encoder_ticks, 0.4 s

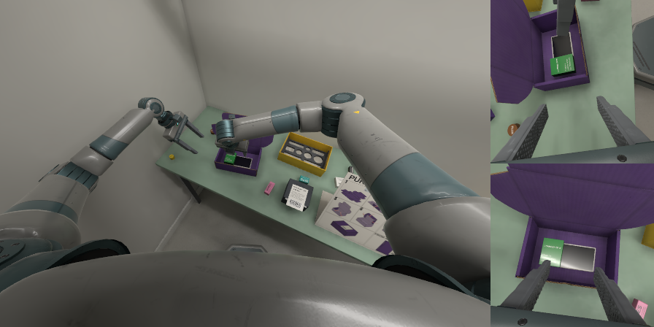R joints 77 4 -106 93 -127 80 -71, 601 69 162, 37 -6 -93, -18 -98 -1, 74. L joints 41 43 -42 88 77 -80 -75, 638 267 171, 8 -45 -89, -97 18 -18, 84. Torso joints 896. Base. Head 3 57. Camera 127 5 807, 54 3 -84, 5 -100 0
2919,2096,842,3109,600,2959,1236,74,2517,2541,1565,3054,2929,1139,1195,84,896,0,0,2048,2080,2699

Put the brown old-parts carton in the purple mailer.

2931,2112,846,3146,610,2975,1246,74,2517,2542,1565,3053,2929,1139,1195,84,896,0,0,2048,2080,2699
